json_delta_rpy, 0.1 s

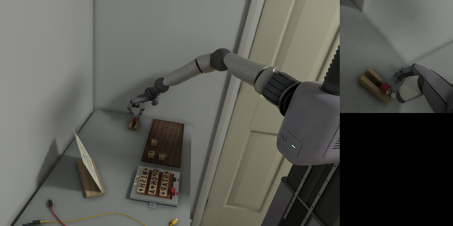R 451 -602 852, 4 -3 -100, 89 -45 5, 20, tips 12 23 104, 20 56 106, 5 56 106, -8 34 55. Base. Camera 681 500 1495, -30 -82 -48, -95 27 14

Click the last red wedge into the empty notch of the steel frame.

{"arm": {"position": {"x": 0.1, "y": -0.1, "z": -4.8}}}
